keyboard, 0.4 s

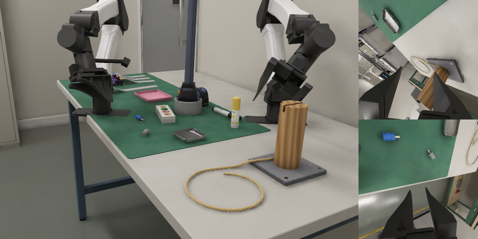R -210 281 990, 27 87 -42, 61 -49 -63, 34. L 242 258 881, -62 63 -48, 79 48 -39, 75. Camera 372, 1 32 95, 100 -2 0

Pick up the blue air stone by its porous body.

R> d13 f2 w20 k1 q13 j9 L> a14 r4 w1 k1 e5 j1
